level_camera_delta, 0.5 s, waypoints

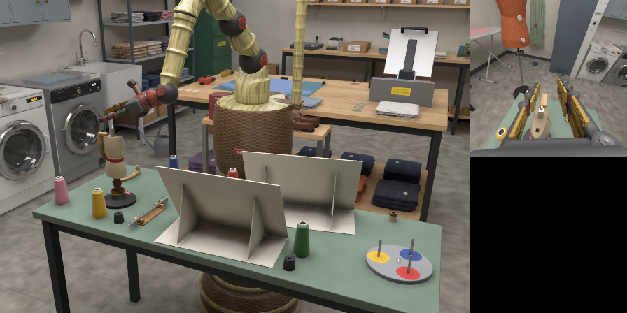R -486 452 1640, -88 39 26, 21 -16 96, 40. Base. Camera 805, 0 35 94, 100 -1 0

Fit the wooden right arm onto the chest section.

R499476528560468495500 B500500500
